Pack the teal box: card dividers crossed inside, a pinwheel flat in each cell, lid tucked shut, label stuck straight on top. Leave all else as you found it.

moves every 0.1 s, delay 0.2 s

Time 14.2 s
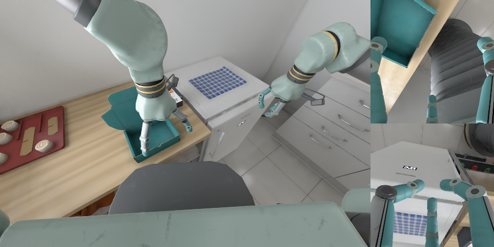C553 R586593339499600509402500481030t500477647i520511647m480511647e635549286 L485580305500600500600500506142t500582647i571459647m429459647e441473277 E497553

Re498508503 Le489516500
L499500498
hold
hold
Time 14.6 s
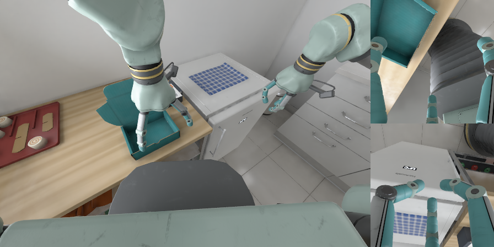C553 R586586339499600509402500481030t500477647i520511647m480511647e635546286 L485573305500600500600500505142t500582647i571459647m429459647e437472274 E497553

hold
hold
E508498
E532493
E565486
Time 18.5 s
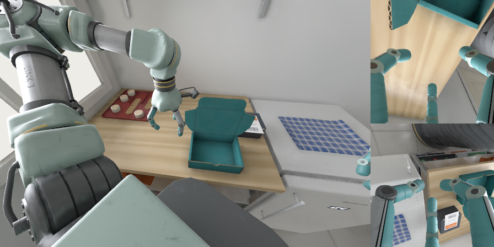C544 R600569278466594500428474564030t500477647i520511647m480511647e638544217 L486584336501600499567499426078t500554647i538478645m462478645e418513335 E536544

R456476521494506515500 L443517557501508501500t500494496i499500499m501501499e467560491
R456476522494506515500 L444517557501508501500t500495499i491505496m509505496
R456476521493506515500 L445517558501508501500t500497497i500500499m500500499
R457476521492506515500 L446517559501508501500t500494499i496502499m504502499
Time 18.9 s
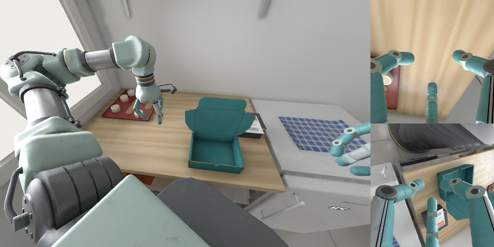C544 R585560286451587497438468572030t500477647i520511647m480511647e636546230 L467590355501600499560499420064t500543645i534480642m466481642e401538333 E536544

R458476521492506515500 L447517559501508501500t500488497i491505497m509505497
R460478520493505514500 L447518560501508501500t500499500i501500500m499499500
R467481516494504512500 L448518560501509501500t500498499i497502499m503502499
R475486511496503509500 L449518560501509500500t500505498i508496502m492495502
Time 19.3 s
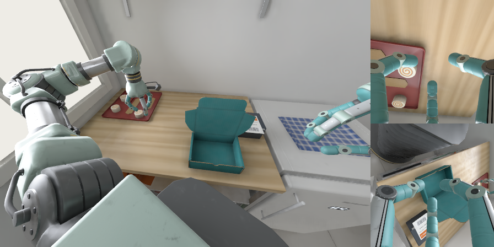C544 R570552294436577493449465579030t500477647i520511647m480511647e630549244 L449597374500600499552499415047t500534643i526485639m474485639e396549330 E536544

R486491505 L450517559501508500500
L453516557501508500500
L461512547502506501500
L472508536502505501500i501499500m499500500
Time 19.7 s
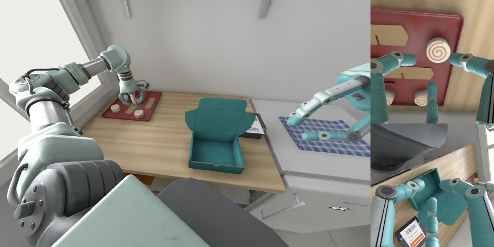C544 R562548298429570491455464582030t500477647i520511647m480511647e626551252 L432604394501600498544498410059t500538641i532482641m468481641e398550331 E536544

L484503521
R500499498500500500500
hold
R500499498
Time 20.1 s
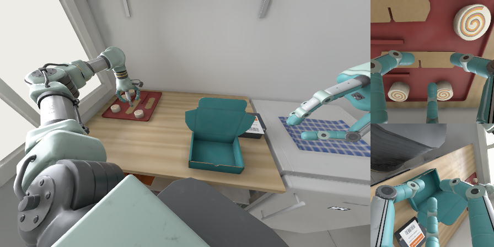C544 R562548297429570492455464582030t500477647i520511647m480511647e626551253 L422607405500600499539499408061t500539641i534481641m466481641e404548337 E536544

hold
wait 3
R501499497 L502497498
R502499497
hold
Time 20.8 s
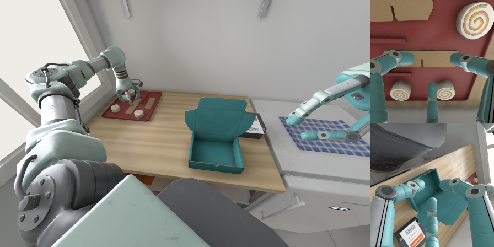C544 R562548298429570492455464582030t500477647i520511647m480511647e625551253 L422607406500600500539500408061t500539641i534481641m466481641e404548337 E536544

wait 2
R500499498
hold
L500500498
L500505498
L499513499
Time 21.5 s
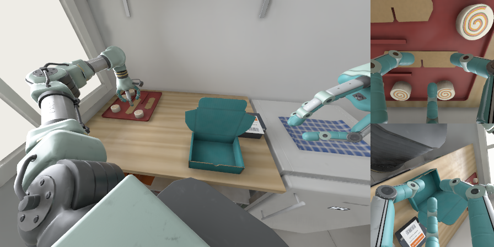C544 R562548297429570492455464582030t500477647i520511647m480511647e626551252 L423607406500600500539500408061t500539641i534481641m466481641e404548337 E536544

L499521500
L498525501
L499524500
L499519499
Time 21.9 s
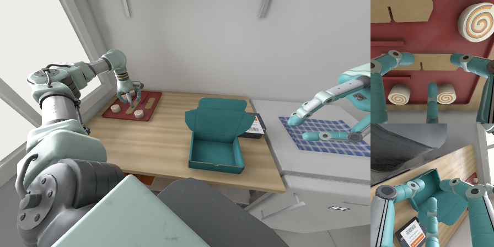C544 R562548297429570492455464582030t500477647i520511647m480511647e626551252 L422611406500600500539500408061t500539641i534481641m466481641e404549338 E536544

L500513498
L500508498
L500509498
L500510499t500497498i496503494m505503494
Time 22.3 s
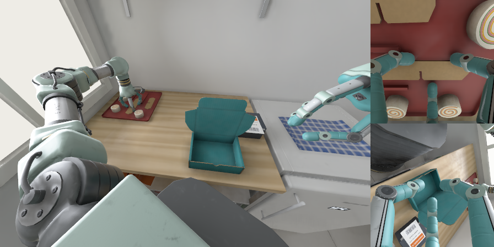C544 R562548297429570492455464582030t500477647i520511647m480511647e626551252 L422618407500600500539500408061t500539640i533481640m466481640e405551338 E536544

L499512499t500495495
L499512500500500500500i495503494m505503494
Lt500497498i496503497m504503497
L498507500t500499500i499500500m500500501
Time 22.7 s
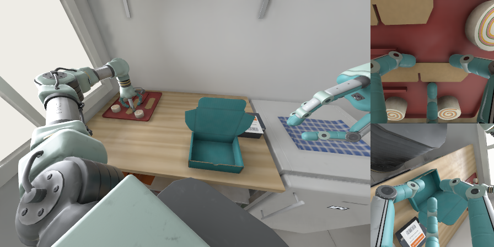C544 R562548298429570492455464582030t500477647i520511647m480511647e625551254 L422619407500600499539499408054t500537637i530482636m470483636e405551340 E536544

Lt500498499m500500501
L498506499t500496499
Lt500495499
Lt500494500
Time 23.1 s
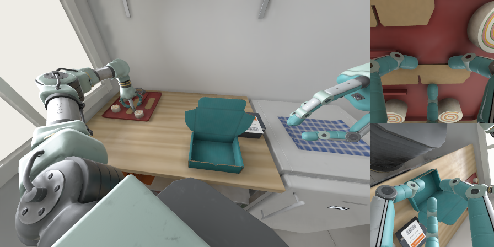C544 R562548298429570492455464582030t500477647i520511647m480511647e625551253 L422620407500600500539499408051t500535633i528484633m471484633e405551340 E536544

Lt500498501
Li497501499m506502499
L498503498t500498500i495502498m508503498
L498500498i494502498
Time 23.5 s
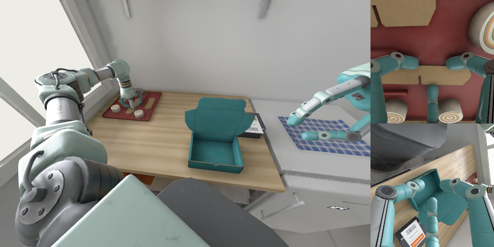C544 R562548298429570492455464582030t500477647i520511647m480511647e625551253 L422620408500600501539500408049t500532633i528485633m470484633e405551339 E536544

L498496498i494501498
L498493498m507504498
L499489497
R500499497 L501484495t500498499i496498499
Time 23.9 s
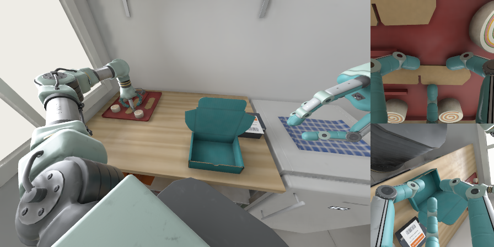C544 R562548298429570492455464582030t500477647i520511647m480511647e625551253 L422620407500600500539500408047t500531633i527487632m470483633e405551339 E536544

L503481493
L503480492
L504479491
L503479491
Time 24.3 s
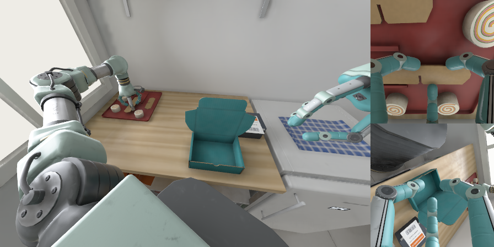C544 R562548297429570492455464582030t500477647i520511647m480511647e626551252 L422615406500600500539500408047t500531633i526487632m470483633e404551337 E536544

L503480492
L502484493
Li497497500m507506497
hold
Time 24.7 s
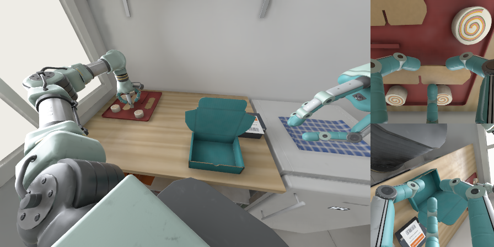C544 R562548297429570492455464582030t500477647i520511647m480511647e626551252 L423609403500600500539500408047t500531633i526487632m470483633e402550336 E536544

hold
Li497501499m508504497
hold
L501498498
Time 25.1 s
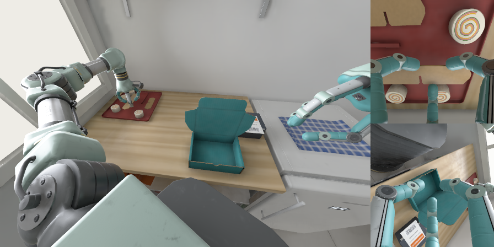C544 R562548297429570492455464582030t500477647i520511647m480511647e626551252 L423608403500600500539500408047t500531633i525486632m469483633e401550335 E536544

L506496494500504499500
L513493488501510498500
L526487478502519495500
L537481468502528493500
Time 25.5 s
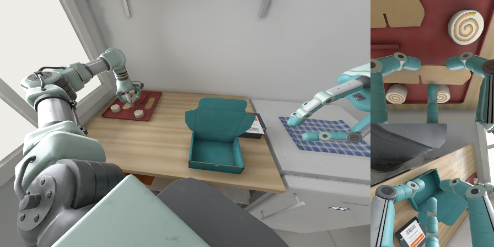C544 R562548297429570492455464582030t500477647i520511647m480511647e626551252 L424608402501600500537500407046t500531633i526487632m470483633e401550335 E536544

L545475461503534492500
L548471458504537491500
L549468457505537491500
L549466458505537491500
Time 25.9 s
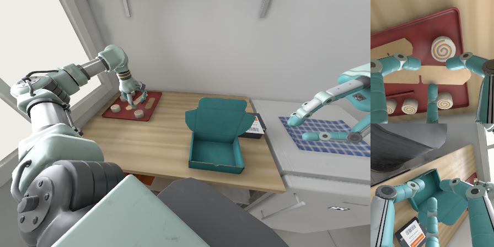C544 R562548297429570492455464582030t500477647i520511647m480511647e626551252 L437602393508600502506501400046t500531633i526487632m470483633e397551331 E536544

L548464458506536492500
L547463458507535492500
L546461458508535491500
L546461459509534491500
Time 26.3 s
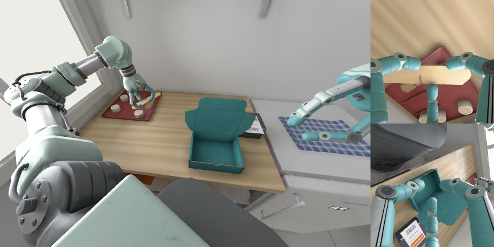C544 R562548297429570492455464582030t500477647i520511647m480511647e626551252 L453591379519598503465509407046t500531633i526487632m470483633e395552329 E536544

L546461459509534491500i497498499m507505497e507483504
L547461459510533492500e509480507
L547461459511533492500
L547462459513533492500
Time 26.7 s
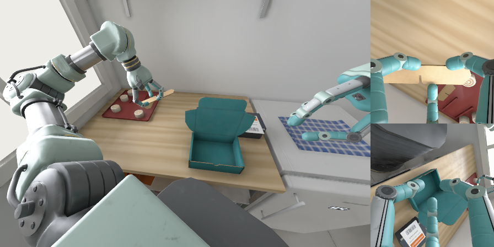C544 R562548297429570492455464582030t500477647i520511647m480511647e626551253 L469579366529595504434523429046t500531633i525487632m470483633e395549330 E536544

L548464459514533492500
L548465459515532491500
L550468459515532491500
L551470459517532491500
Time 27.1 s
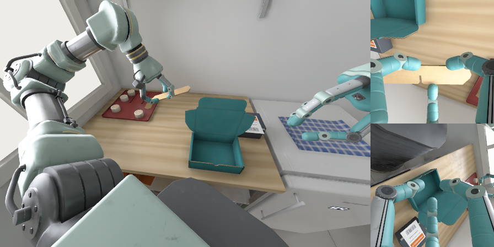C544 R562548297429570492455464582030t500477647i520511647m480511647e626551253 L485566353539592505415538463046t500531633i525487632m470483633e399542332 E536544

L553474459518533491500
L554478458520533491500e531473514
L556484458521533491500
L557489459522532491500
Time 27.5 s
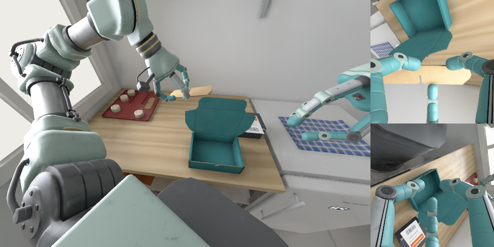C544 R562548297429570492455464582030t500477647i520511647m480511647e626551253 L502557340550586506413550504046t500531633i525487632m470483633e407534337 E536544

L559497461523531491500
L559503462524530491500
L559511464524529491500
L557516466524527491500
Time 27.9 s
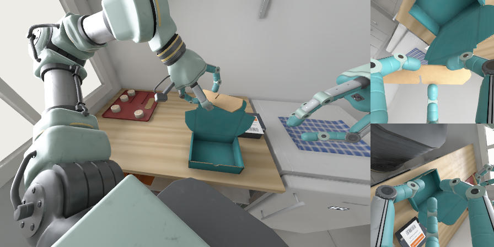C544 R562548297429570492455464582030t500477647i520511647m480511647e626552253 L522554327560579507428551547046t500531633i525487632m470483633e419526342 E536544

L548517472520522492500
L536515478515516494500
L521509487509510496500
L509504493
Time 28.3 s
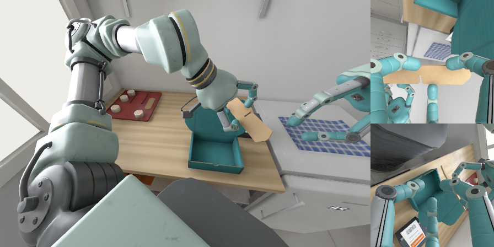C544 R562548297429570492455464582030t500477647i520511647m480511647e625552253 L540559317569572507451540578046t500531633i525487632m470483633e438523349 E536544

hold
hold
hold
L500499499
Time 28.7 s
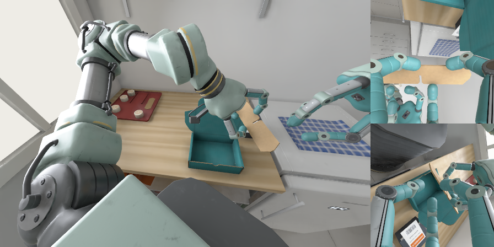C544 R562548297429570492455464582030t500477647i520511647m480511647e625552253 L544561315572570507457536583046t500531633i525487632m470483633e445524351 E536544

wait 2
L499499499i497497500m507506497
L499500500
Lt500498500i498500499m508504497
hold
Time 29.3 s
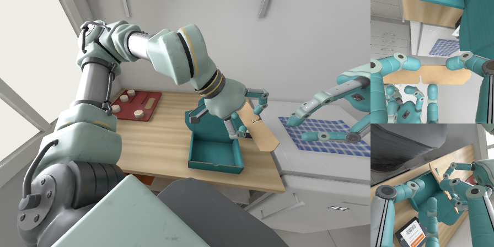C544 R562548297429570492455464582030t500477647i520511647m480511647e625552253 L544561315572570507457536583046t500531633i525487632m470483633e445524351 E536544

hold
R497502499
R494505498
R488510498
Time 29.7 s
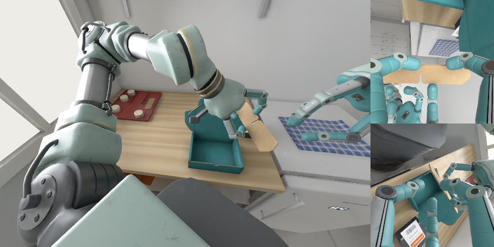C544 R562548297429570492455464582030t500477647i520511647m480511647e625552253 L544561315572570507457536583046t500531634i526487632m470483634e445525351 E536544

R485514498501499500500
R483516498
R484516498
R485513498
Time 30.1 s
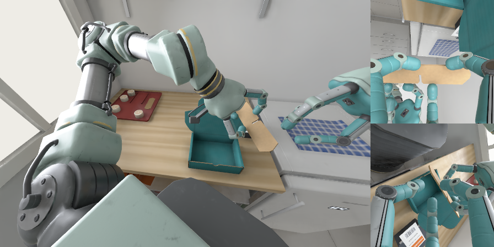C544 R559551297429570492455464582030t500477647i520511647m480511647e625555254 L544561315572570507457536583046t500531634i526487632m470483634e445525351 E536544

R487511497t500504500i496498500m504498500
R490507497t500505500
R493505497t500505500i496498500m504498500
R496502498t500505500i496497500m504497500 Li497499499m507505497
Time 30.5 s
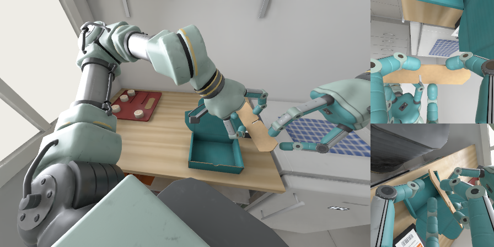C544 R554556297429570492454464581029t500478647i519511647m481511647e624559255 L544561315572570507457536583046t500531634i526487632m470483634e445525351 E536544

R497499499t500505500i496497500m504497500
Rt500505500i495497500m505497500
R498497498t500505500i495498500m505498500
Rt500505500i497499500m505498500
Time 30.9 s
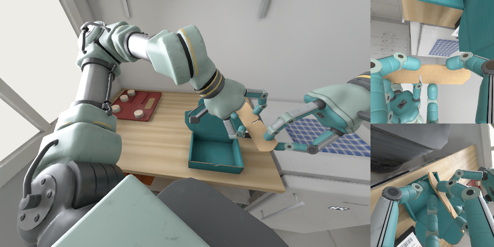C544 R552558297429570492455464581016t500485647i515508647m486508647e623561256 L544561315572570507457536583046t500531634i526487632m470483634e445525351 E536544

R499498498t500505500i500500499m505497500
Rt500505500m505497500
Rt500505500m505497500
Rt500502499i496498499m503498498
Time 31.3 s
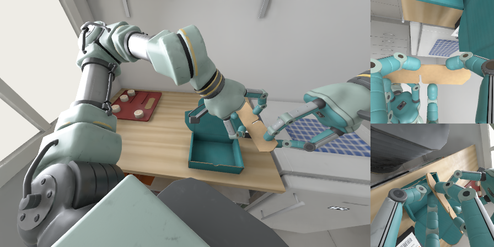C544 R552558297429570492455464581006t500491647i511507647m491505647e623561256 L544561315571570507457536583046t500531634i526487632m470483634e445524351 E536544

Rt500505497i491495497m507496495
Rt500504497i492496497m506496495 Lt500498499i497498500
Rt500505497i492496496m507496495
Rt500506496i491495495m509495494 Lt500499500i498499500m504503499
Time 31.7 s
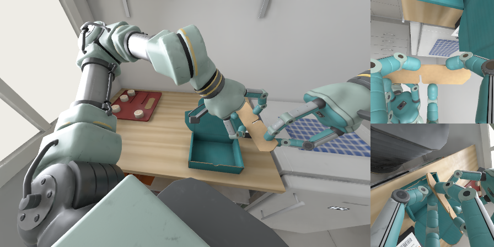C544 R552557297429570492454464581002t500493647i511506647m494504647e623561256 L544561315572570507457537582046t500531634i525487632m470483634e445525351 E536544

Lt500500501i500500499m501500500
Rt500507496i490494495m509494494 Lt500501501i502499500m499499502
Lt500504504i503499501m497498504
Lt500504505i506497506m495497506
Ri491495495 Lt500509510i508495512m493496510
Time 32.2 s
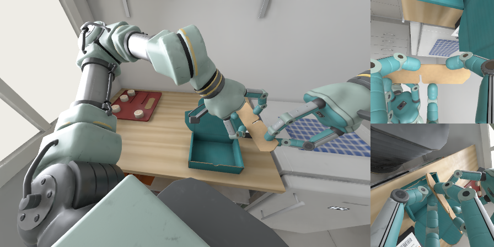C544 R552557297429570492454464581001t500493646i510505646m494503646e623561256 L544561315572570507457537583047t500531635i526487632m469483635e445525351 E536544

Lt500508509i506495511m495497509
L500498498i507495509
Li504496504
Lt500501500
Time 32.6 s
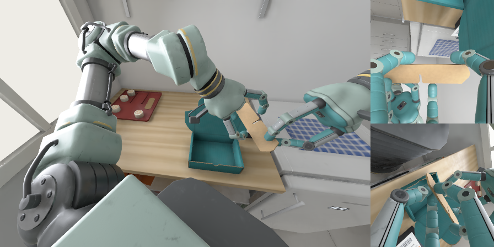C544 R552557297429570492454464581001t500493646i510505646m494503646e623561256 L544561315572570507457536583067t500541645i535481643m461478645e445525351 E536544

hold
Lt500501500
Lt500502500
hold
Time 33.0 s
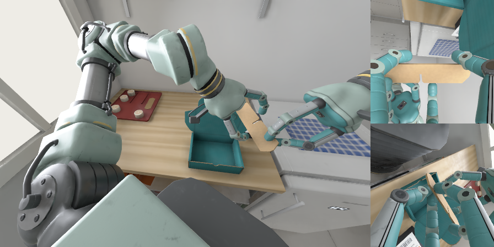C544 R552557297429570492454464581001t500493646i510505646m494503646e623561256 L544561315572570507457536583070t500543646i538478646m462478647e445524351 E536544

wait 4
L499498499
L497496498
L492492499
L485487499500499500500
L475484506496496501500t500496498i498502498m503501498
L464484516492491503500t500495499i495503499m506503499
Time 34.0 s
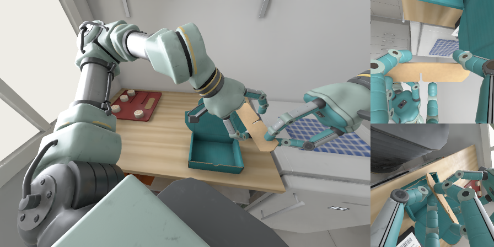C544 R552557297429570492455464581001t500493646i510505646m494503646e623561256 L543560315572570507457536583071t500544646i538478646m462478647e444524350 E536544

L455488529486486505500t500497496i498501496m503501496
L449495540482481507500t500499500i499501500m501500500
L447503548479478508500t500497499i495503499m504502499
L447508552478476509500t500501500i500500499m499500500
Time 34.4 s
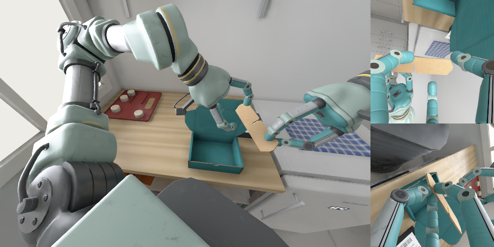C544 R552557297429570492455463581001t500493646i510505646m494503646e623561256 L533556320569572507449541576063t500540644i534480645m466480645e431525347 E536544

R500500500502498500500 L448513554479475509500t500497498i496502498m503502498
R502501501506494501500 L450517554481475509500t500497498i496502498m504502498
R503503505514487502500 L451520554482475510500t500500498i501499498m499499497
R505505508522479503500 L453522554483476510500t500500499i500500499m500500499
